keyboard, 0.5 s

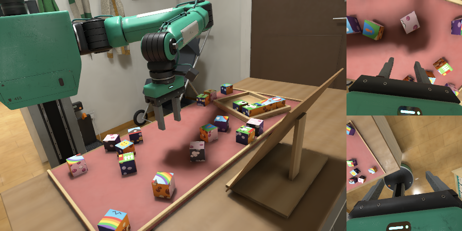R -501 56 372, 0 100 0, -89 0 -46, 110. L -42 288 610, 1 100 1, -70 1 -72, 54. Base. Camera 385, -4 41 91, 99 11 0

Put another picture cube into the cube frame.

R> a1 L> a99 f10 s75 e26
